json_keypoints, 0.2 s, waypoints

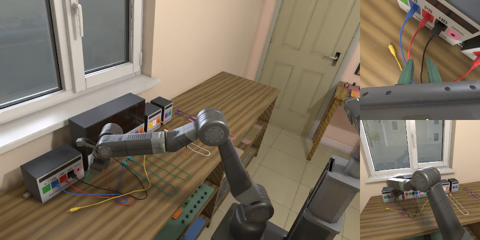R 653 352 99, 32 27 -91, 65 -76 0, 24. Base. Camera 7 811 851, 42 -74 -52, -83 -55 11
{"arm": {"points": [614.7, 320.1, 208.0, 638.9, 369.1, 98.9, 667.7, 335.2, 99.1]}, "base": [0.0, 0.0, 0.000]}

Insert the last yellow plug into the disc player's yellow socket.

{"arm": {"points": [609.4, 365.3, 206.7, 629.2, 416.8, 97.9, 660.5, 385.3, 97.7]}, "base": [0.2, 0.0, 0.000]}
